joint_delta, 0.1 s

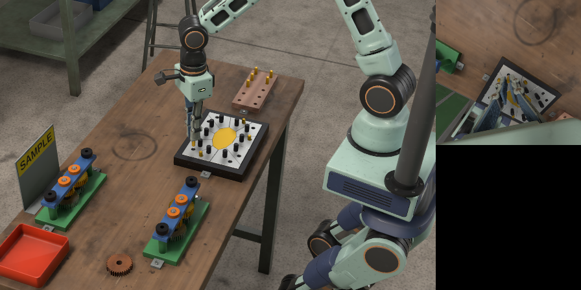R joints 2 28 31 107 -17 51 -19, 452 184 87, -2 1 -100, 83 -55 -3, 8. Torso joints 346. Base. Camera -248 1374 1126, 37 -70 -62, -87 -49 3

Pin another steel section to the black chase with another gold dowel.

R500501500501500496499492 B500500500
